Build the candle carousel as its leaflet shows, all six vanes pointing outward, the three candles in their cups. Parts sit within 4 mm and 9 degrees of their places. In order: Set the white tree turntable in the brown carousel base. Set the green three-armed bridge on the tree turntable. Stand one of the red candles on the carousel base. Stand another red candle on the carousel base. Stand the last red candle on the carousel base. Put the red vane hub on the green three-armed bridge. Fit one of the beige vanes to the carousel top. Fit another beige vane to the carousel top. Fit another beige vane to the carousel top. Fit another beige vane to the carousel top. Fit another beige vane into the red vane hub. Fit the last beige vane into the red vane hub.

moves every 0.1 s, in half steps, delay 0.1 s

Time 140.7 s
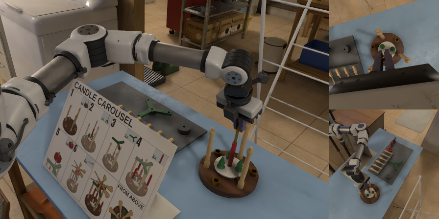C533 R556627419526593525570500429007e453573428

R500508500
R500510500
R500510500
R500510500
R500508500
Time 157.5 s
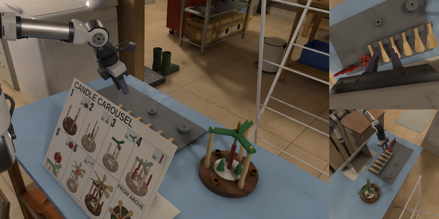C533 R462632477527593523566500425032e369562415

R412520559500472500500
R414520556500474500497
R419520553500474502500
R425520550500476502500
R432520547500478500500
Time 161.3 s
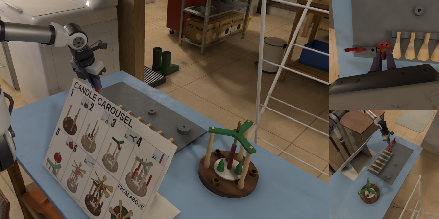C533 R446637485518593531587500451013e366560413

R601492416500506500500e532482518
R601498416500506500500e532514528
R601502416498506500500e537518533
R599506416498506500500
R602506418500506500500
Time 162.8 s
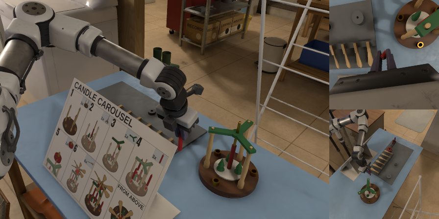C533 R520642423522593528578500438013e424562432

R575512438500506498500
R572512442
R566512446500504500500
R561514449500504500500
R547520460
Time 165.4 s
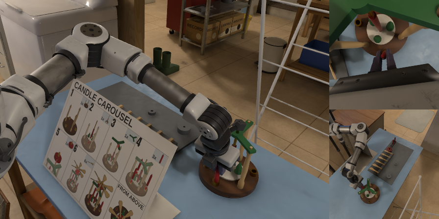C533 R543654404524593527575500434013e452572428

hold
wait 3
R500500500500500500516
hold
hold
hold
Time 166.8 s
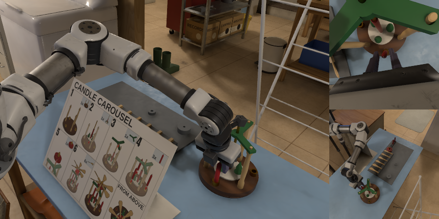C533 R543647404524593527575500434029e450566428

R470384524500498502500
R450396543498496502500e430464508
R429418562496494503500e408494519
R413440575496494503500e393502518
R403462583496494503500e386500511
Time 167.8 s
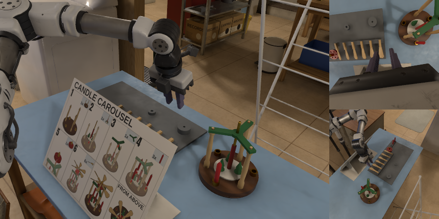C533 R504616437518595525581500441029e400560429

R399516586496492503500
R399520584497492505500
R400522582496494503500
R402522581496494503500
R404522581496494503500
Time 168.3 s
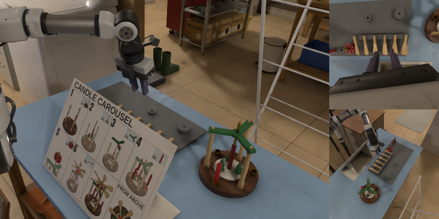C533 R478621459515597522584499446029e379566423

R408524578496494503500
R409522576498494502500
R411522573498494502500e469528486
R414522571496494503500e478526490
R418522570496494503500
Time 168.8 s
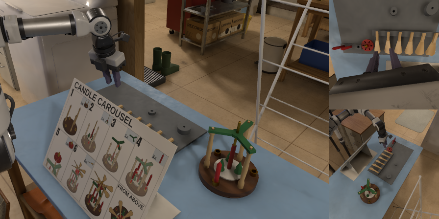C533 R456626477512597520586500450029e371571419

R422520567498494502500
R423520565498494502500
R427520562498494502500
R430520559498494502500
R434520556498496500500
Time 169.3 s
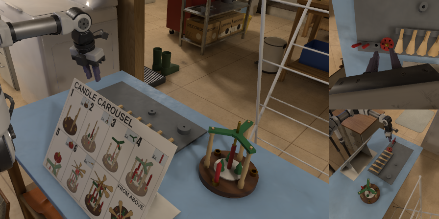C533 R434632496509598517589500455029e368577418

R439522551498496500500
R449522541
R462520532500498502500
R479512519500498502500
hold
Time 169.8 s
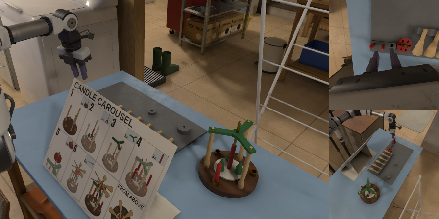C533 R420638508508598516590500457029e370580420

hold
hold
R500520498
R500540498
R500558498
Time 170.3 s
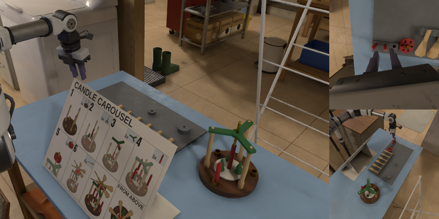C533 R420641508507598516591500458029e370582420

R500562500
R500554500
R500540500
R500520500
hold
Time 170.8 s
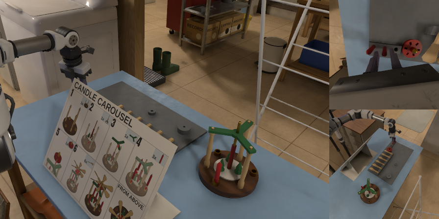C533 R420654508507598516591500458029e370588420

hold
R500500500500500500471
hold
hold
hold
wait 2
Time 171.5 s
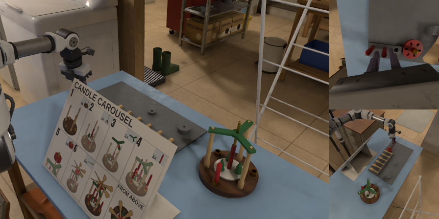C533 R420654508507598516591500458013e370588420

hold
hold
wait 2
R500484500
R502466500
R509448494500496500500
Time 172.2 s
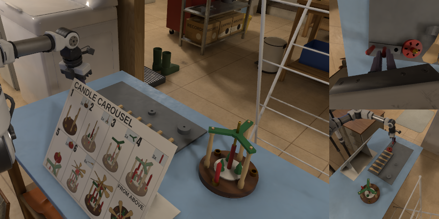C533 R420651508507598516591500458013e370586420

R525440485500490500500
R556442466500480500500
R587450447498472500500
R606460438498466500500
R607466435500464500500e532470516
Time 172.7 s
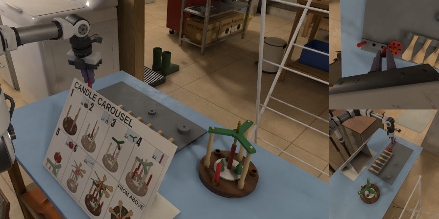C533 R437637497504599517597500476013e372576421

R607470435500462500500e541476520
R607470435500462500500
R609470435500462500500
R609472435498464500500
R607472435498464500500
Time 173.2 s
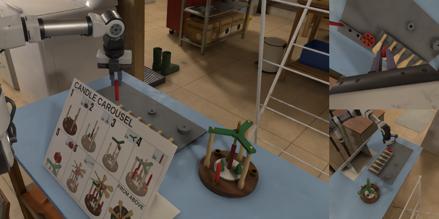C533 R465629480498598517600501510013e386569427

R607470435500462498500
R607470435500462500500
R609470433500464500500
R609470435500464500500
R609470435500462498500
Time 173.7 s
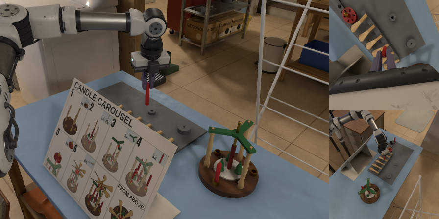C533 R493621463492599515591501542013e409562431

R609470435500462498500
R607472435500464500500
R607472435500464500500e610490488
R609470435502464500500e612494481
R609470433502462500500
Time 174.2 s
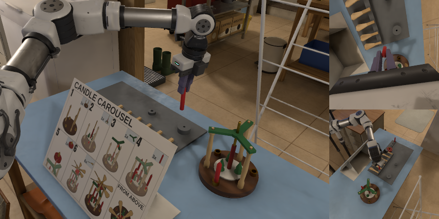C533 R519614447488599512574500567013e432559430

R609470433500462500500
R609472433500464498500
R609470435502464498500
R609470435502464500500
R609474435502464500500
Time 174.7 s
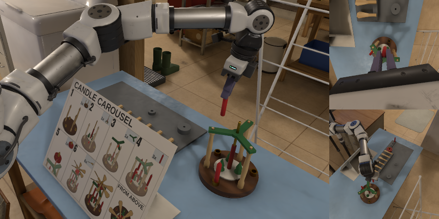C533 R550606427484599507544500590013e469558415

R602496438500466498500
R589522447500470498500
R564554462502480500500
R540576477502488500500
R522586489500492500500
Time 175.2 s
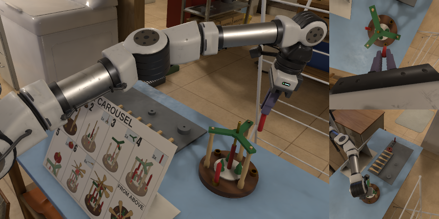C533 R569612415483598504523500597013e490564398

R515584495500494498500
R509578496
R505572497
R504568497500500500500
R502564500
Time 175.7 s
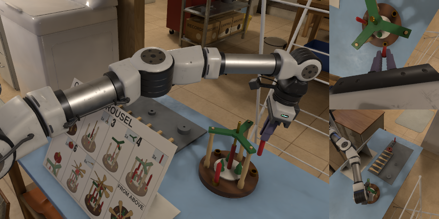C533 R572632414484599503520500598013e492574398

R502556500
R500546500
R500526500
R500510500
hold
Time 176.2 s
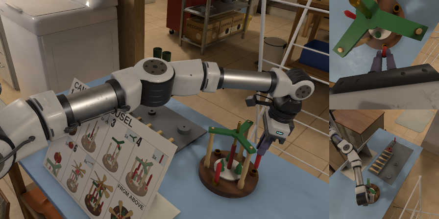C533 R573644413484599503520500598013e493581399

hold
R500502500
R498506500500498500500
R498508500
R498508500
R498510498
R498510498
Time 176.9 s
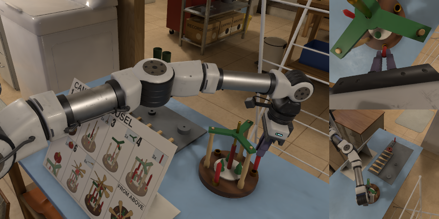C533 R572645413484599503519500598013e492581399

R498510500
R500510500
R500510500
R500510500
R500510500
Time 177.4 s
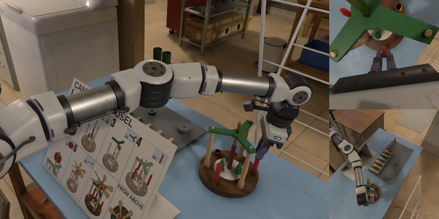C533 R572648413484599503519500598013e492582400

R500510500
R500508500
R500508500
R500510500
R500510500
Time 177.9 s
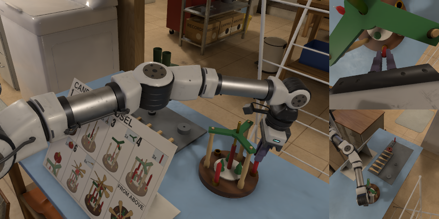C533 R572650413484599503519500598013e492584399

R500508500
hold
R500500500
hold
hold
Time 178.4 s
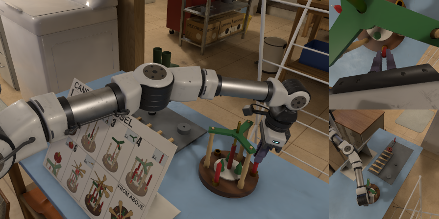C533 R572651413484599503519500598013e492584399

hold
hold
hold
R500502500500500500517
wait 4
R500498500
hold
hold
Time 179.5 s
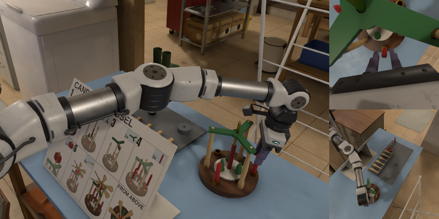C533 R572651413484599503519500598030e492584399

hold
R500476500
R498448500
R496412503
R491388504500502500500
R478378513500508502500
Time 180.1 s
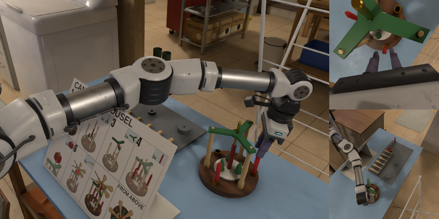C533 R572638414484599503519500598030e491576400

R458382525500514502500
R435398542501520504500
R415416552501526504500
R400442561499530504500
R393460567499532504500
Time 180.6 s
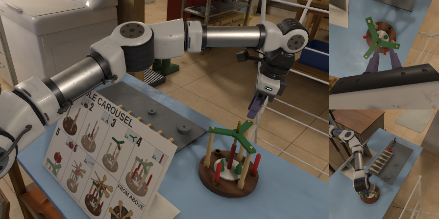C533 R559613422483598507533499594030e479562409

R388476570501534506500
R388488570501536506500
R386500572501536504500
R386506572501536504500
R386512572503536504500
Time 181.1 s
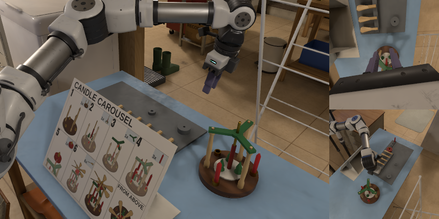C533 R527607442483598514563499578030e444554426

R388516570503534504500
R390522570503534504500e389510519
R390524570503534504500
R392528569503534504500
R393528567503534504500
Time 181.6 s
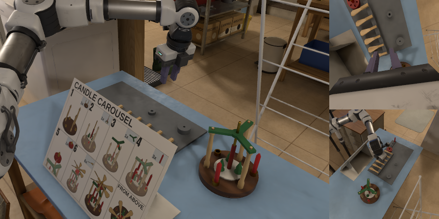C533 R498612461487597522584499554030e414555430

R395530566502534502500
R397528566502534502500
R399528564502532502500
R402528561504530501500
R404528560504530501500
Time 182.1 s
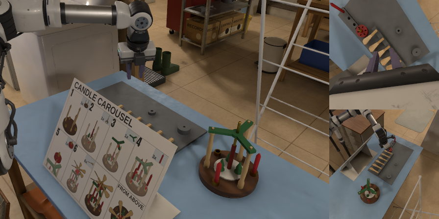C533 R471619478493596528596500526030e389560426

R406526560504530501500
R410528559502530500500
R412526557502528500500
R415526554504528499500
R417524552504528501500
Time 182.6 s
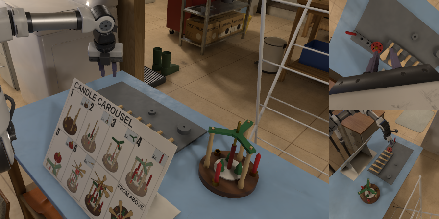C533 R447626493500595531600500500030e373568420

R418526549504526501500
R422526549502524500500
R426526548502524500500
R430522545504524499500
R433522542504522499500
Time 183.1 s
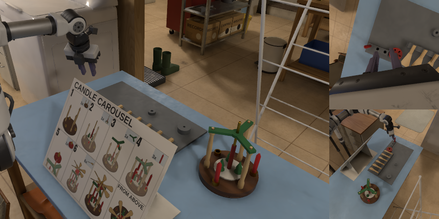C533 R429632505507594533598500479030e366574416

R439524539502520500500
R448524533502516500500
R460522525502512500500
R478512513502508500500
R493506506
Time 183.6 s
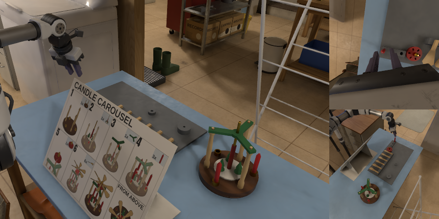C533 R413639515514593533593500462030e363582415

hold
R500500500
hold
Re502476500
R502500500e508444500
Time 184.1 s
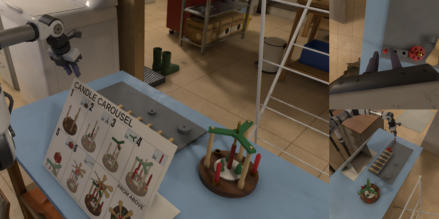C533 R413639515514593533592500462030e363582415

Re515428501
Re518430500
Re522434500
Re529436502
R498498500e531440502
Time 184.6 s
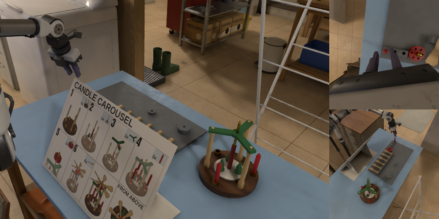C533 R413639515514593533592500461030e369562415

Re531448502
hold
hold
hold
hold
R500520500
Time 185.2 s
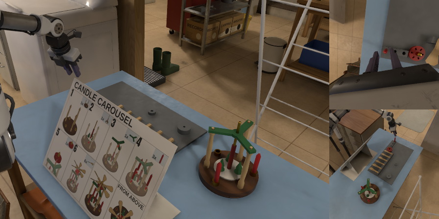C533 R413639515514593533592500461030e372556416

R500540502500498500500e493532507
R500556502
R498558502
R500550500
R500538500
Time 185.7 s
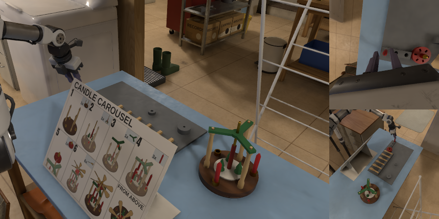C533 R413651516514593533593500462030e372564418

R500522500
hold
hold
R500500500500500500470
R500500500
hold
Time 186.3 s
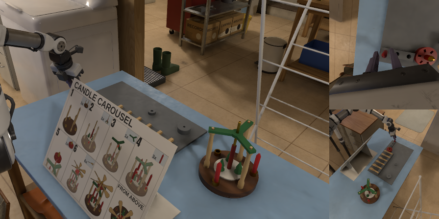C533 R413654516514593533593500462030e372565418

hold
hold
hold
hold
hold
R500484500
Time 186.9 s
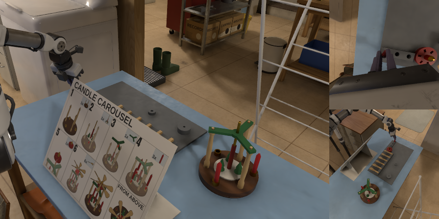C533 R413654516514593533593500462013e372565418

R502466498500502500500
R513446493500506500500
R529438484500514500500
R564444464498530500500
R597460445498548500500
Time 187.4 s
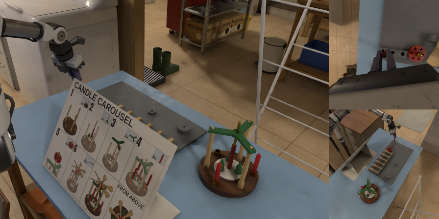C533 R420642512517593531588500452013e371558416

R617476435500558500500
R619486433500560500500
R621492432498560498500
R621494432498560498500
R620496430500560500500
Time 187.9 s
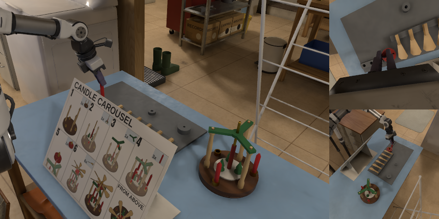C533 R450638494531593518551500414013e374558418

R620500428500560500500
R619502431500558498500
R617502431498558498500
R615502432500558500500
R613502432500558500500
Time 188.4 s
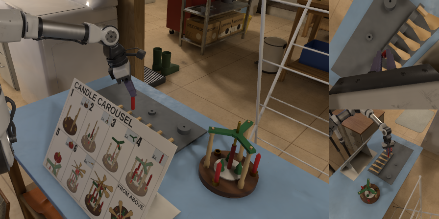C533 R481638476536593500499500400013e386564426

R611504434500556500500
R607504435500556500500
R605504436500554500500e587520525
R602504438500552498500e594518522
R598504441500550498500
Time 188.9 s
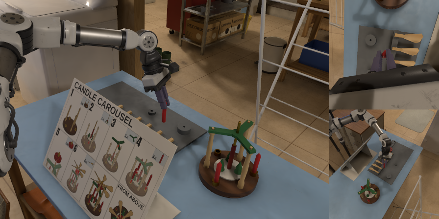C533 R509639458531593483451500413013e408570433

R593506444500548500500
R591506447500546500500
R587504447502546500500
R584504450502544500500
R580506453500542500500
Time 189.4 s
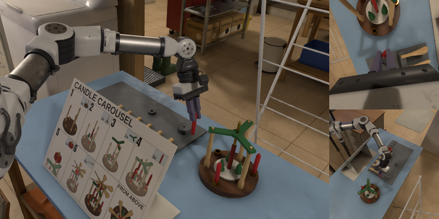C533 R533640444521594472419500441013e434576434

R575510456500538498500
R567512460500534498500
R553516469502528500500
R536520478502520500500
R518514488500510500500
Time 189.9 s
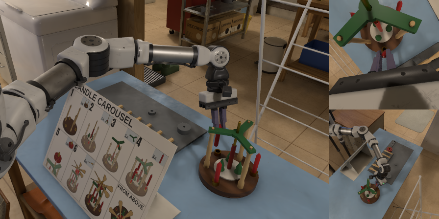C533 R548644434512593467406501466013e454581429

hold
R500500500
hold
hold
R500504500
R498506500
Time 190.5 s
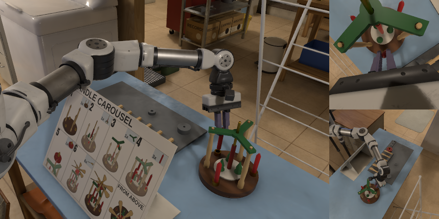C533 R549645434512593466405500467013e455582428

R498508500
R498508500
R500508500
R500508500502500500500
R500508500
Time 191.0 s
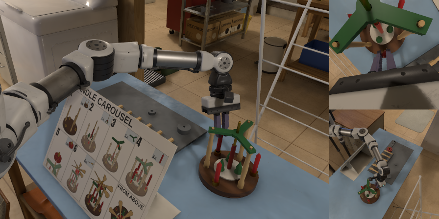C533 R549647434512593467405501467013e455583428

R498508500
R498510500
R500510500
R500510500
R500510500
